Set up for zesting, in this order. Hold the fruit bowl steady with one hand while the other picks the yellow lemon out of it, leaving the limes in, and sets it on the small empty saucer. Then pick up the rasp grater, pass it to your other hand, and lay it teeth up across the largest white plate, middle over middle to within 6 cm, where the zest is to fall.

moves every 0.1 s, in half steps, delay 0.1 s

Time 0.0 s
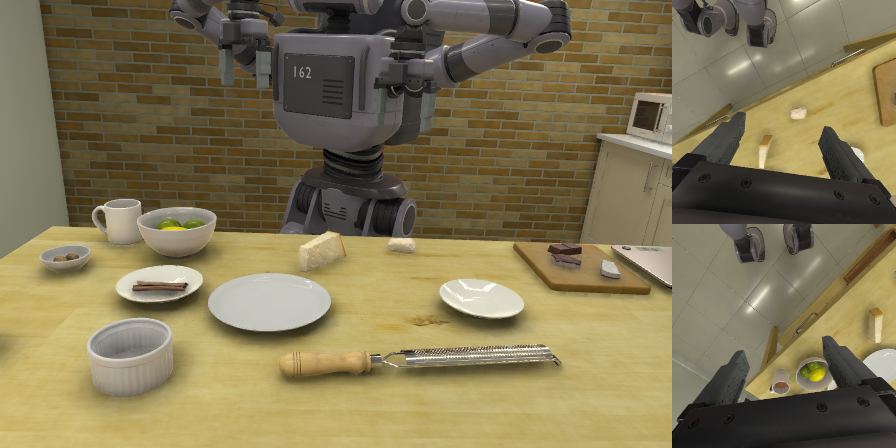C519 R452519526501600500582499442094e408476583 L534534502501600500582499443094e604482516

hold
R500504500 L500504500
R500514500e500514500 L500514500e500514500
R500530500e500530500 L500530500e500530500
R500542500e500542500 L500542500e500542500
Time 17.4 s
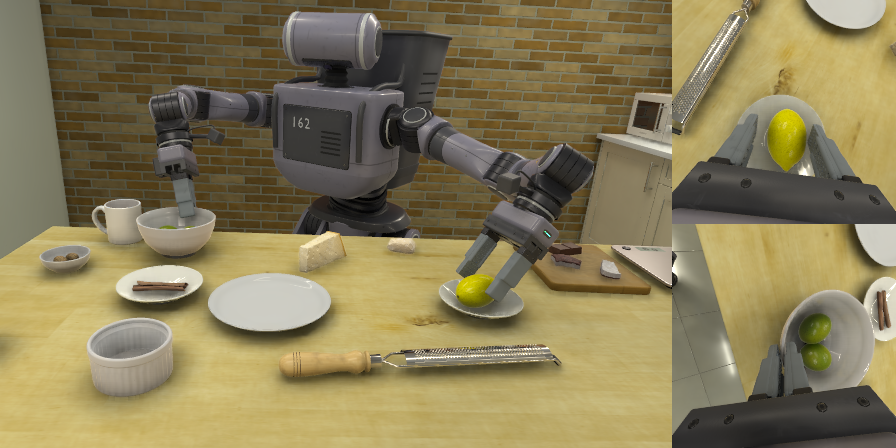C519 R431580481525590464498463407009e409534573 L557580420446582481466500594065e592555500

L496442493496500495500
L468460475487498487500
L443480456478496480495
L436500448475494477500
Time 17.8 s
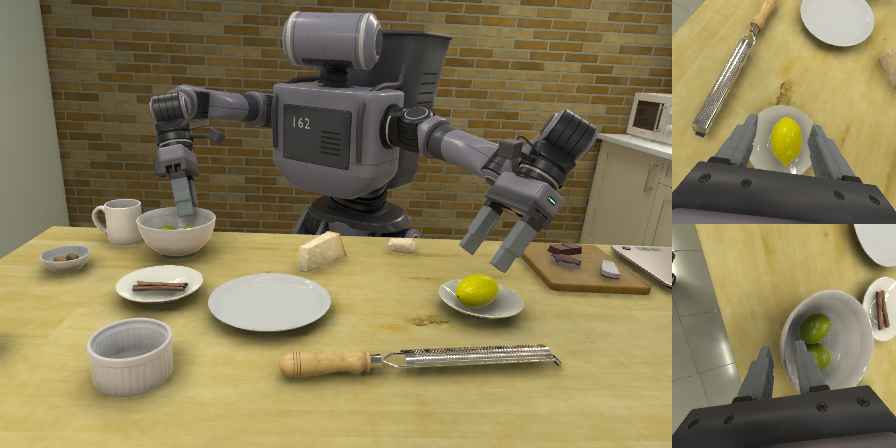C519 R431580481525590463498462407030e409534573 L553570417451584475466508594065e587551496

R500498500 L443510450473494476500
R497484503 L453518455471496476500
R496468508 L463522460471496476495
R498456513498500501500 L466526463471494476500
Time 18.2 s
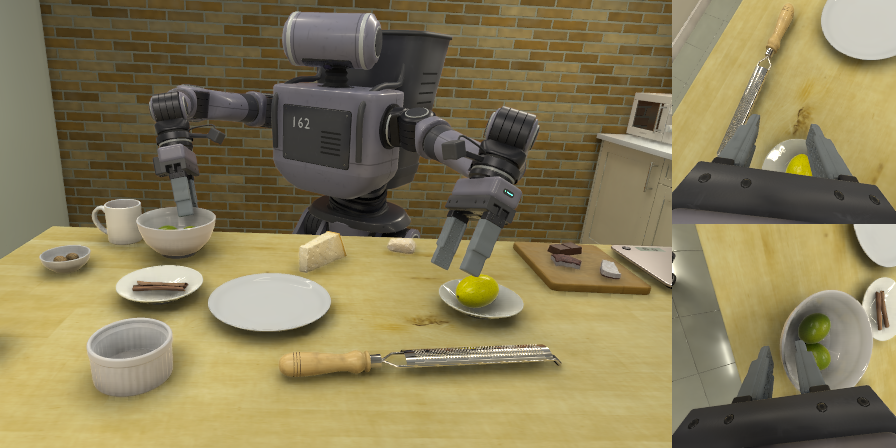C519 R431578482525590463498462407030e408532574 L542573406468584456466533588055e580553494

R501454516494502502500e480466522 L471526465471494476495
R512454521487504505500 L474528469473496476500
R524460528479506507500 L478526472473496476495
R532462533475506508500 L481524475471496476500
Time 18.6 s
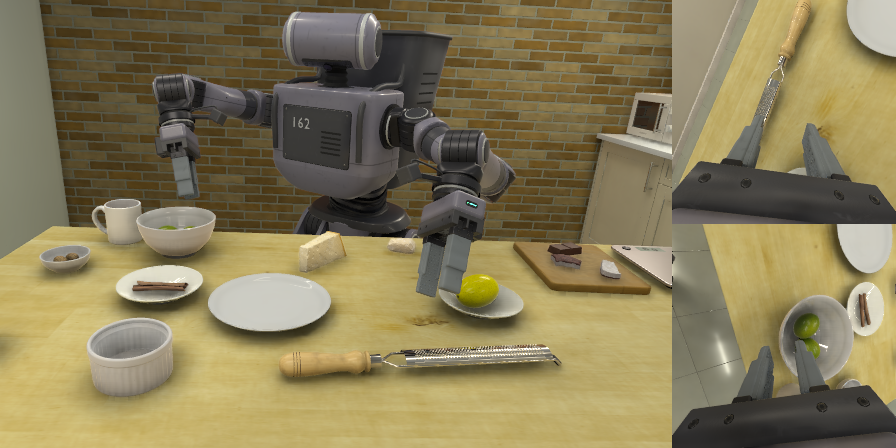C519 R432569485522588458498458409030e404527578 L536578400482579441471553579050e578556493

R532464533475506508500 L482522477471496476495
R528472526479506507500 L483520476471494476500
R519482519485504505500 L484518478473494476495
R510492509 L485516480473496476500
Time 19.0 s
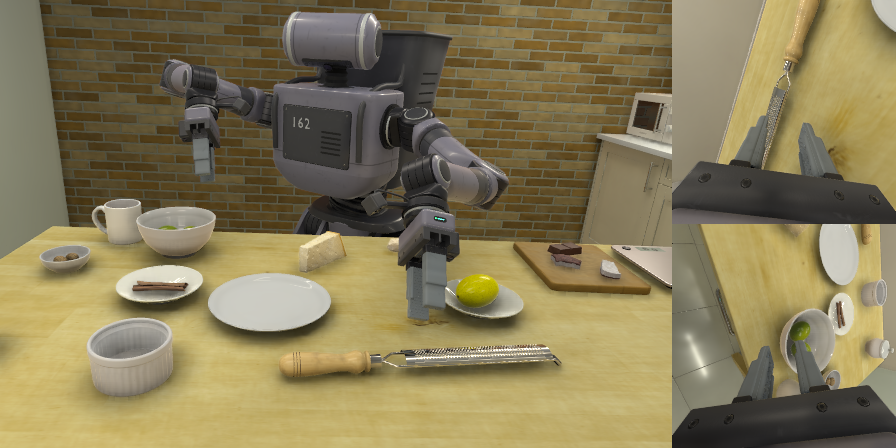C519 R439561492515580442496441419030e397518589 L532583394500564423481576563035e574561493

R503498503 L487514481473496477495
L489510485479496482500
L492506490485496488495e488496496
L496502495492498494500e499486496
